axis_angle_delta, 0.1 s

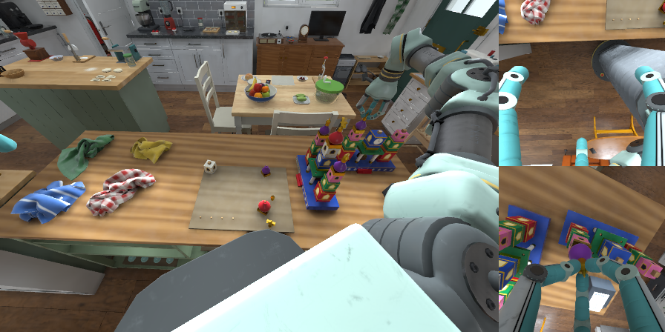R 427 -733 287, 3 -10 -99, -60 -80 6, 8, tips 0 -10 144, 11 7 145, -11 7 145. L 371 258 532, 0 0 -100, 0 -100 0, 142, tips 0 82 147, 71 -41 147, -71 -41 147. Base. Head -26 49. Camera 95 -36 671, 58 -28 -76, -44 -90 0

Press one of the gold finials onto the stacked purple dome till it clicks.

right position: 0.0 0.0 -0.3; gripper: 4.7; thumb: 0.0 3.5 -3.0; index: -4.2 -2.5 -5.0; middle: 4.1 -2.5 -4.9
left position: 0.0 0.0 0.0
base: 0.0 0.0 0.0
head: 0.1 0.0
